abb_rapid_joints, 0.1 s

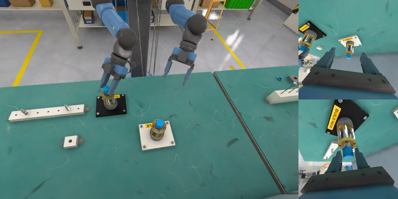R joints -32 14 81 -36 -81 69, 565 -61 141, 51 -36 -78, 58 82 -1, 41. L joints 12 -7 114 21 -74 -34, 510 229 187, 59 -23 -78, 37 93 1, 78. Torso joints 805. Camera 939 123 629, -57 1 -82, -8 99 7
T_ROB_R: MoveAbsJ [-32.3,13.6,81.5,-35.7,-80.5,68.8], vmax, fine, tool0;
T_ROB_R: g_MoveTo 41.0;
T_ROB_L: MoveAbsJ [12.2,-7.2,113.9,21.3,-73.7,-34.1], vmax, fine, tool0;
T_ROB_L: g_MoveTo 78.1;
Set_torso [805.0];

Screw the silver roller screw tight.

T_ROB_R: MoveAbsJ [-29.0,15.2,82.1,-27.0,-83.5,61.3], vmax, fine, tool0;
